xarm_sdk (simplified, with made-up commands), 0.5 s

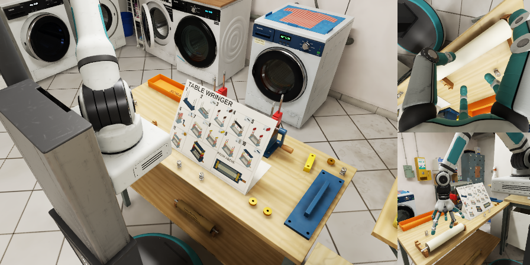R 316 438 116, 0 0 -100, 100 0 0, 87, tips 0 -39 146, 104 -34 134, 34 47 147, -34 47 147, -105 -34 133. Base. Camera -219 -546 879, 56 50 -67, 66 -75 -1
arm.set_servo_cartesian([315.9, 437.6, 116.5, 179.8, -0.1, 90.2])
arm.set_gripper_position(469)
arm.move_thumb(0.0, -38.8, 146.4)
arm.move_index(103.7, -33.6, 134.0)
arm.move_middle(34.1, 46.8, 147.1)
arm.move_ring(-34.3, 47.0, 147.0)
arm.move_little(-105.3, -34.3, 133.3)
base.move(0.0, 0.0, 0.0)

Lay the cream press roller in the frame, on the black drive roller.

arm.set_servo_cartesian([314.9, 438.0, 74.1, 179.9, -0.1, 90.2])
arm.set_gripper_position(466)
arm.move_thumb(0.0, -38.6, 146.4)
arm.move_index(111.9, -35.9, 128.8)
arm.move_middle(34.0, 46.9, 147.0)
arm.move_ring(-33.9, 46.8, 147.0)
arm.move_little(-112.0, -36.4, 128.8)
base.move(0.0, -0.1, 0.0)
